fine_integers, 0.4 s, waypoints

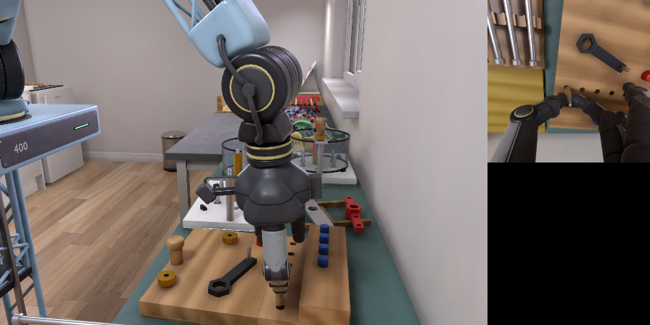R 690 -196 87, 8 7 -99, -7 100 7, 5, tips 0 -15 175, 30 103 172, 0 14 177, -30 105 172. Camera 731 -689 406, -18 94 -29, 98 18 -1
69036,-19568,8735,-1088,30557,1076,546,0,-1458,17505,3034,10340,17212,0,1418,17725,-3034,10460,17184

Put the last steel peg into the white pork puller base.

67141,-14599,15160,-4759,30258,1215,0,0,59,16814,3034,9575,17562,0,-1015,16531,-3034,9942,17496
